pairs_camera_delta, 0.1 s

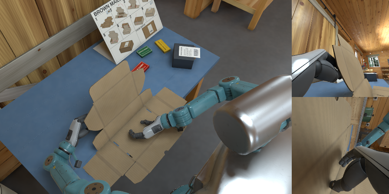R -35 141 1105, -65 -8 76, -63 61 -48, 54, tips 13 13 124, 17 82 125, 4 83 125. L -206 102 999, 72 -27 63, 17 96 21, 0, tips 12 -55 119, 21 -47 123, 2 -50 124. Base. Camera 1823, 3 -57 -82

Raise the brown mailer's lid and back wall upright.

R: position x=+1 y=+4 z=+12 rotation rx=+0.7 ry=+2.1 rz=-0.6 grip=+3 thumb thumb_x=+2 thumb_y=-3 thumb_z=+0 index index_x=+4 index_y=+0 index_z=+1 middle middle_x=+0 middle_y=+0 middle_z=+0 | L: position x=+21 y=+13 z=-13 rotation rx=+1.4 ry=-3.8 rz=+7.5 thumb thumb_x=+7 thumb_y=-23 thumb_z=-15 index index_x=-2 index_y=+19 index_z=-11 middle middle_x=+3 middle_y=+11 middle_z=-6 | base forward=+0 left=+0 turn_left=+0.0
